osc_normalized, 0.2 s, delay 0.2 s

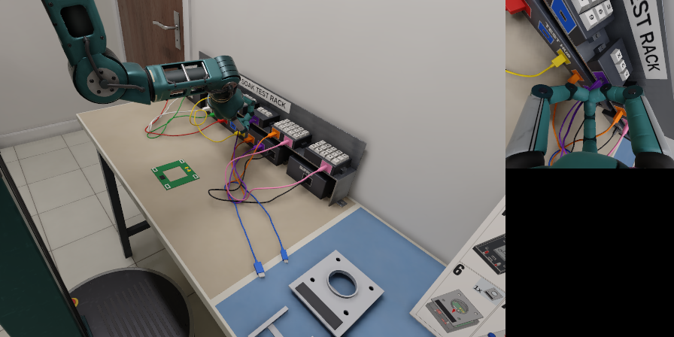R 520 11 106, 68 -3 -73, 32 -88 34, 0, tips 0 -9 136, 5 3 135, -9 5 137. Base. Camera -30 -603 554, 56 57 -60, 76 -64 9

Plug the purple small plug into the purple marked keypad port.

[-0.020, 0.000, 0.000, 0.000, 0.000, 0.000, 1.00, 0.000, 0.000, 0.000, 0.006, 0.003, 0.003, -0.006, 0.003, 0.006, 0.000, 0.000, 0.000]
